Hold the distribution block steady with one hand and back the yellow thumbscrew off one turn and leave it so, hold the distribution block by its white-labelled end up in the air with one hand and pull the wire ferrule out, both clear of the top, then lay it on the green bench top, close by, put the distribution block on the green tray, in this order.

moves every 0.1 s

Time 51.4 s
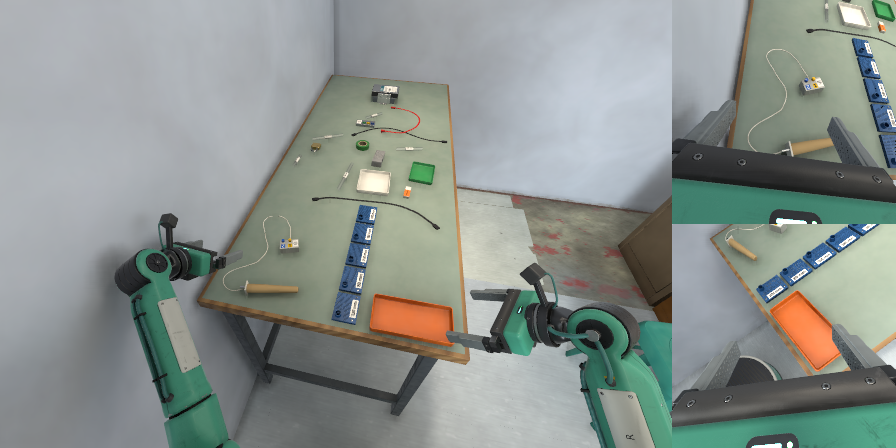C546 R562641321441567545565507576110e604643214 L425650374530561573594494466110e449652258 E500547

R499499499 L499499499
E490502
E465507
E431514
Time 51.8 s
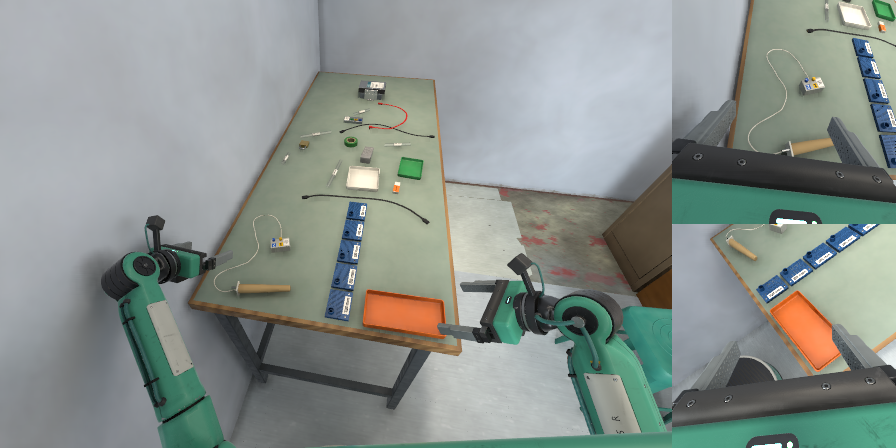C547 R555640326438567540559507580110e605642222 L415649368525561575596494473110e447652255 E496548

E402520
E389523
E397522
E424516
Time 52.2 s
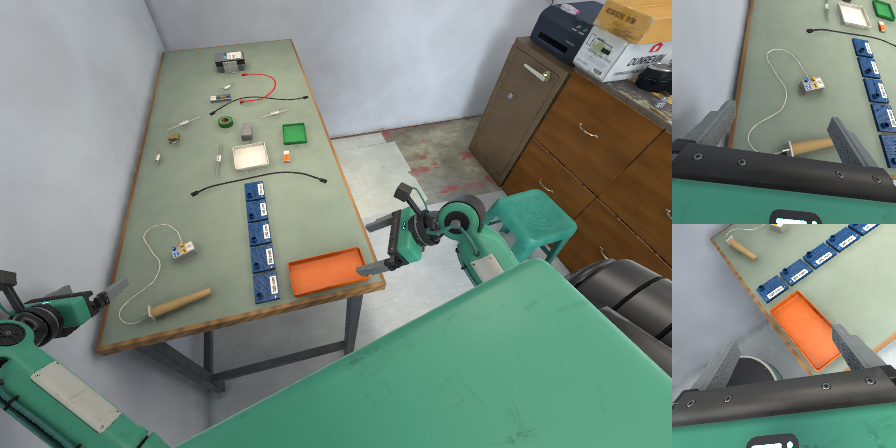C552 R510639343427567510520507598110e599641270 L365648321491561579598494517110e442650233 E471553

hold
hold
hold
hold
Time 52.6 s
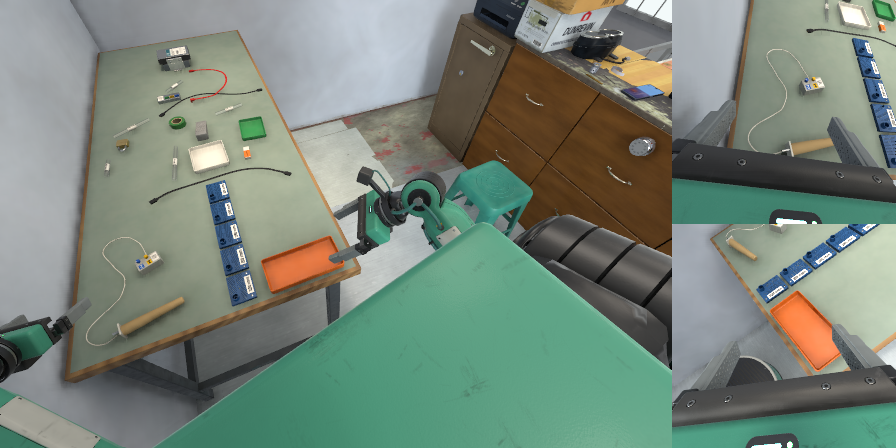C553 R498638344426567502510507599110e595641280 L357647308483561577596494526110e443650227 E465554

hold
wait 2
B500498500
B500492500
B499483500
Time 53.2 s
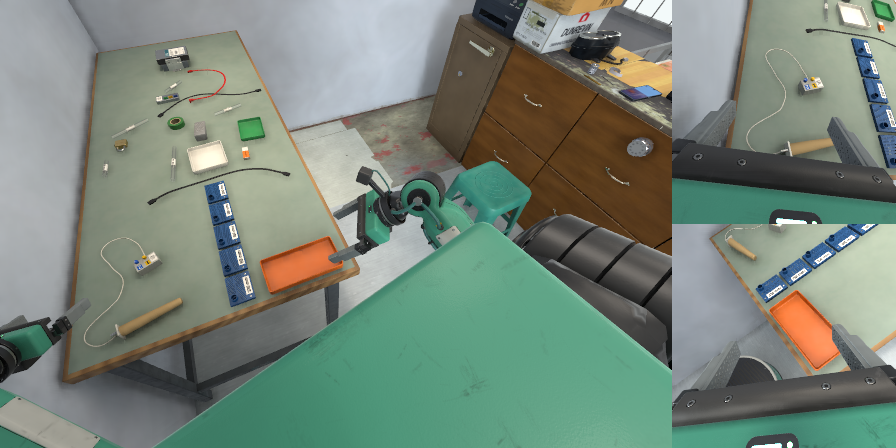C553 R499638345426568503510507599110e595641281 L357648308483561577596493526110e443650228 E465554

B498474500
L504498501 B498466500
B497458500
B497450500
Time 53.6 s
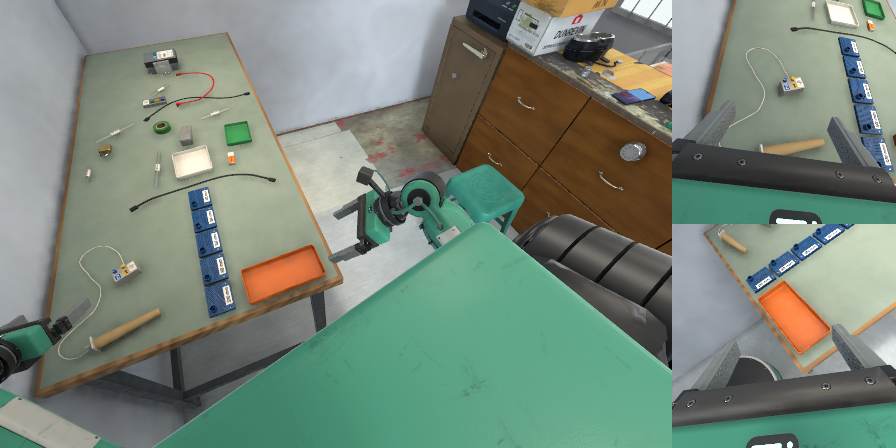C553 R499638344426568502510507599110e593641279 L357648308483561577596494526110e441650226 E465554

B496444500
B496439500
B496435500
B496431500
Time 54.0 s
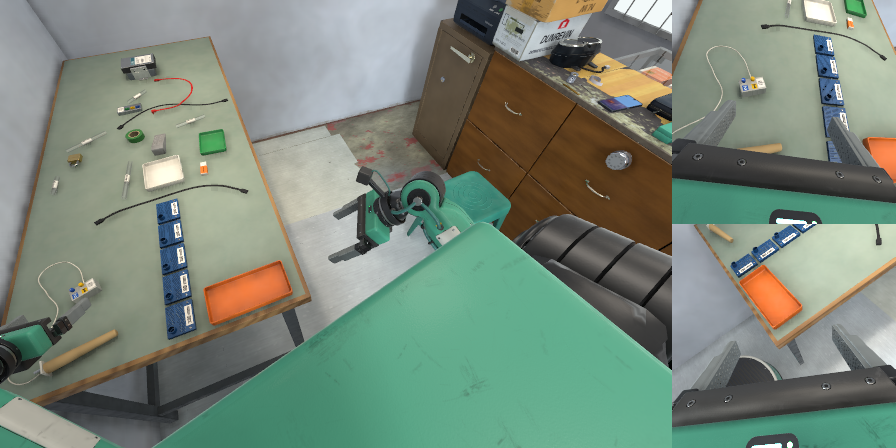C553 R499638344426568502510507599110e592641279 L357648308483561577596494526110e440650226 E465554

B496429500
B496428500
B496429500
B496431500
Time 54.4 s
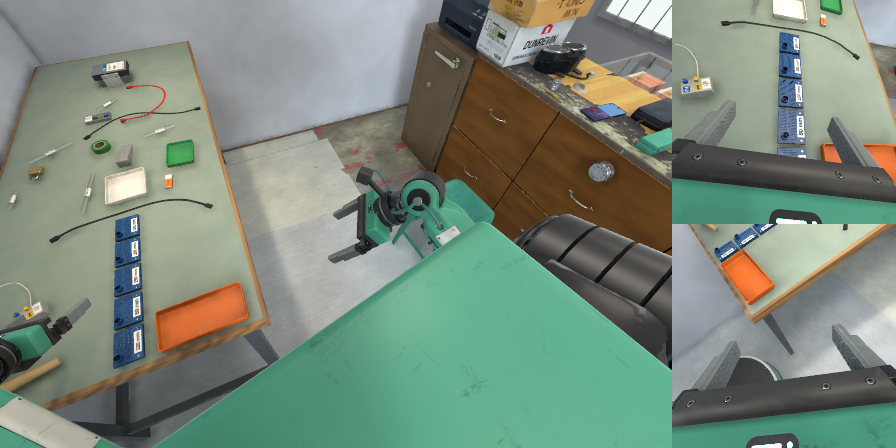C553 R498638344426567502510507599110e591641278 L357647308483561577596494527110e439650225 E465554

B496434500
B496437500
B496442500
B497448500
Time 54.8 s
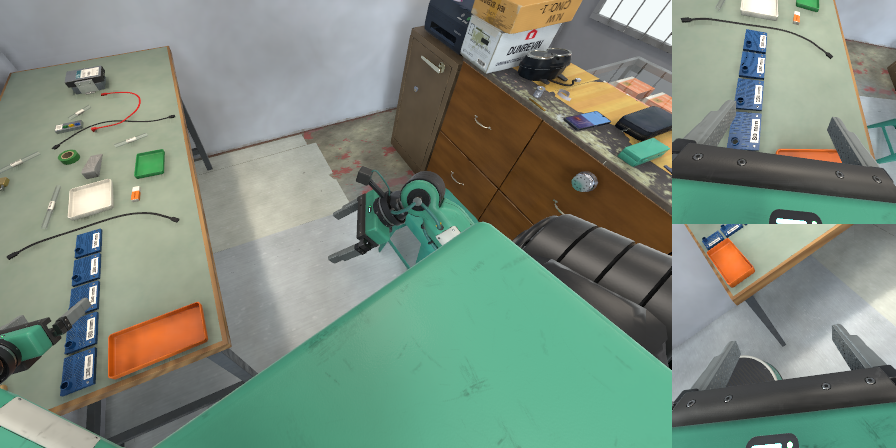C553 R498638344426567502510507599110e592641279 L357647308483561577596494527110e440650226 E465554

B497455500
B498462500
B498470500
B499480500
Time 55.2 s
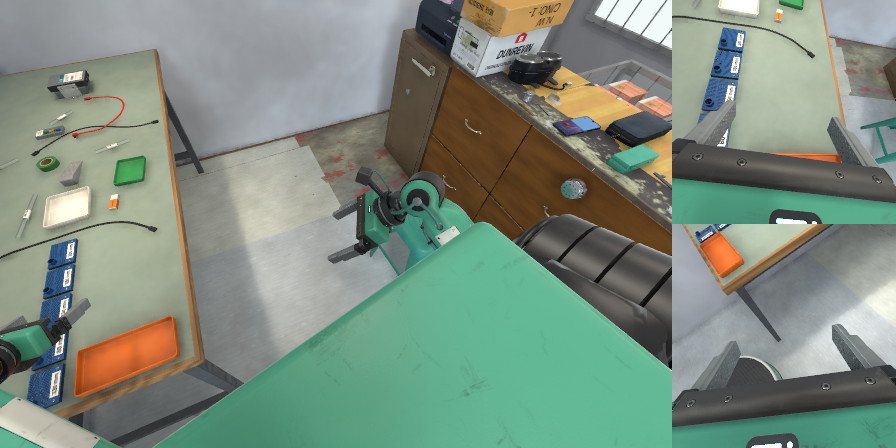C553 R498638344426567502509507599110e593641279 L356647307482561577596494527110e441650226 E465554

R499499498 B499489500
B500496501
B502496504
B504493509
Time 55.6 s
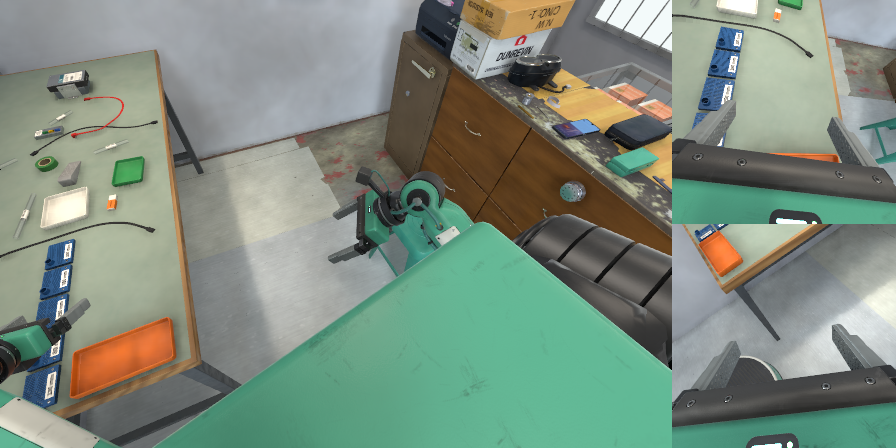C553 R499638345426568503510507599110e595641281 L357648308483561577596494527110e443650228 E465554

B507488515
B509484520
B512480525
B514476530
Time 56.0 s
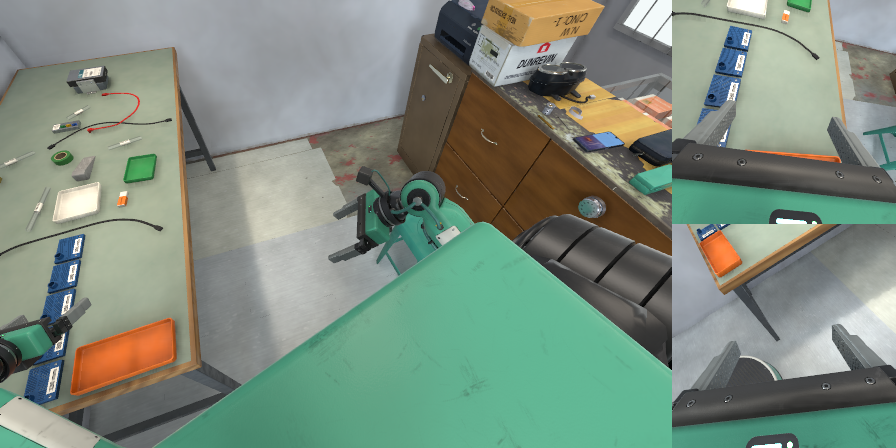C553 R498638345426567502510507599110e594641278 L357647308483561577596494527110e442650227 E465554

B517472535
B519468540
B521465544
B523461549
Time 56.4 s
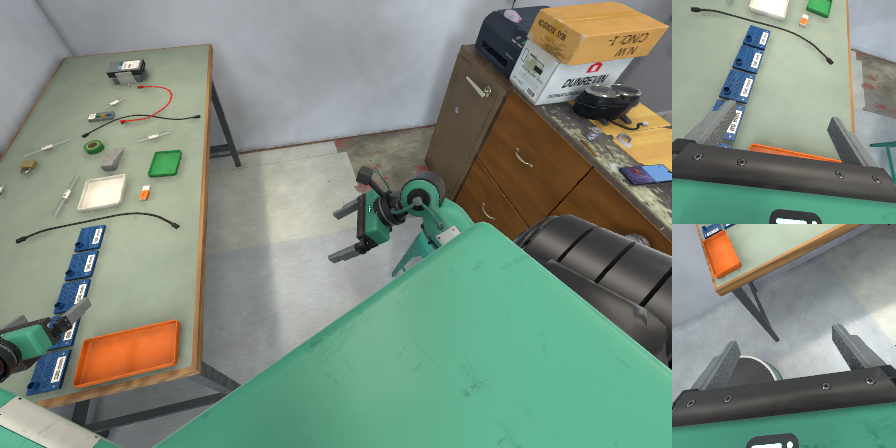C553 R498638345426568502510507599110e595641277 L357648308483561577596494526110e442650227 E465554

B525458553
B528455557
B530452561
B532450564
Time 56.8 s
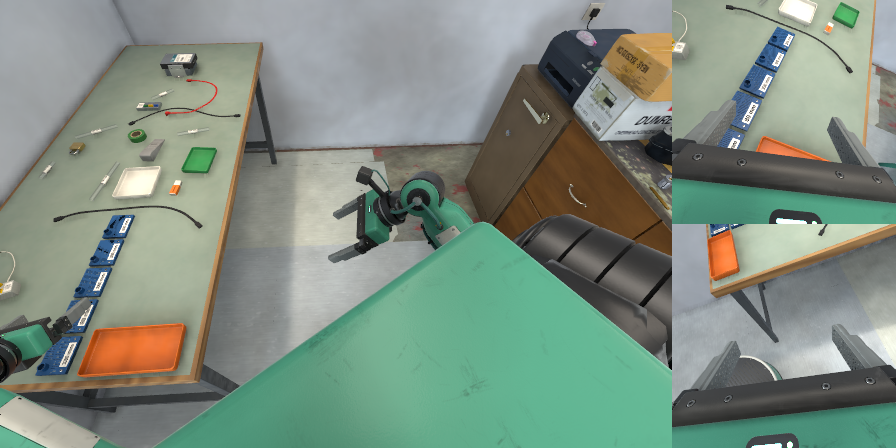C553 R498638345426568502510507599110e594641276 L357648308483561577596494526110e441650226 E465554

B533447567
B535445570
B536443573
B538441576
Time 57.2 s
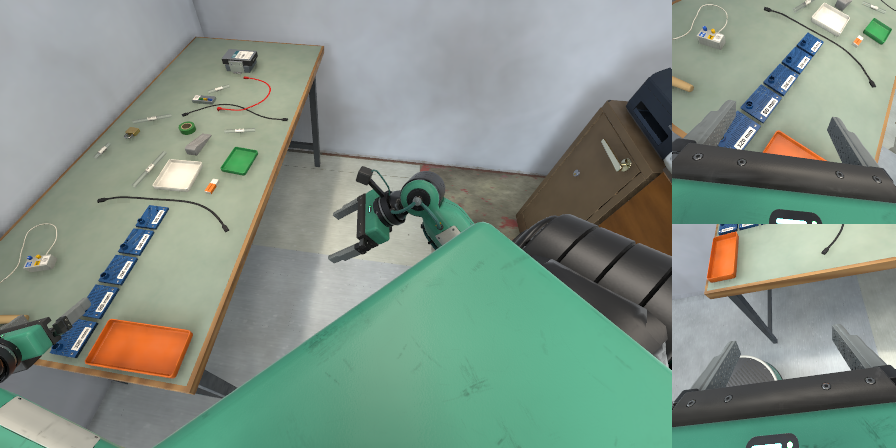C553 R498638345426567502510507599110e594641275 L357647308483561577596494526110e441650226 E465554

B539439578
B540438579
B540438580
B541437582
